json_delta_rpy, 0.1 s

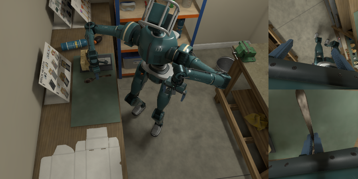R 374 -301 155, 10 12 -99, 57 80 15, 7. L 354 296 377, 0 0 -100, 0 -100 0, 110. Base. Camera 1147 503 1478, -51 -31 -80, -54 84 2

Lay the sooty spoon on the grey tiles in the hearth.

{"right": {"grip": 0.00}, "base": {"forward": -18.6, "left": -15.5, "turn_left": -2.0}}
